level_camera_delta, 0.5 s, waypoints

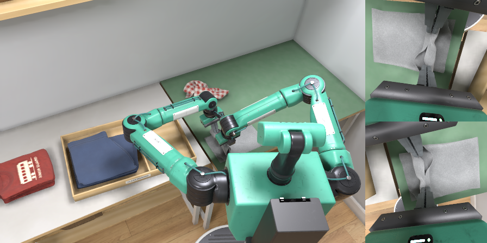R 248 1313 969, 8 97 24, 88 -18 44, 2. L 200 1320 1059, 27 96 -7, -88 21 -43, 2. Base. Camera 2166, 2 76 64, 100 -3 0

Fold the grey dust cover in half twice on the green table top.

R534456514497500506498 L548443524496500509498 B500500500
